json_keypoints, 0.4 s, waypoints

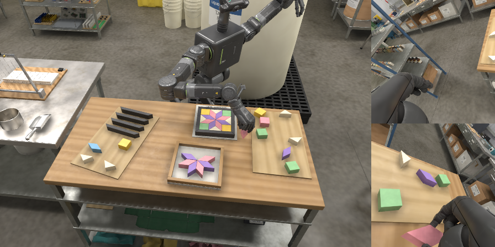R 513 -336 105, 0 0 -100, 99 16 0, 17, tips 15 25 124, 15 69 125, 6 45 63, -10 43 56, -22 42 51. L 266 289 451, 0 0 -100, -100 0 0, 96, tips 15 12 123, 21 -106 124, 4 -106 125, -13 -107 122, -28 -104 102. Base. Camera 1071 -1229 1100, -54 48 -69, 67 74 -1
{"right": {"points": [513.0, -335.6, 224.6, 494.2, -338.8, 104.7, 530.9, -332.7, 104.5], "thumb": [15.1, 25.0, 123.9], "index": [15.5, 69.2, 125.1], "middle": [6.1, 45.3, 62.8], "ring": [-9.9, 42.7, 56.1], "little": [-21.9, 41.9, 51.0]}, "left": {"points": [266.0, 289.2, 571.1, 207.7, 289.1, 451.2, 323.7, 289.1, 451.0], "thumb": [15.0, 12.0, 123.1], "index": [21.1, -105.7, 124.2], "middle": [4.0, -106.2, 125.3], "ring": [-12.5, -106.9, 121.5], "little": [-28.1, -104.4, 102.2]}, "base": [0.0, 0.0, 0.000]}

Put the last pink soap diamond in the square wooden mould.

{"right": {"points": [455.4, -483.7, 225.0, 444.9, -489.2, 105.1, 464.5, -479.1, 104.9], "thumb": [16.0, 36.2, 121.4], "index": [16.7, 57.9, 122.5], "middle": [6.1, 44.8, 63.1], "ring": [-10.0, 42.8, 55.8], "little": [-21.6, 41.9, 51.1]}, "left": {"points": [265.3, 288.5, 571.5, 207.2, 288.5, 451.6, 323.2, 288.5, 451.4]}}
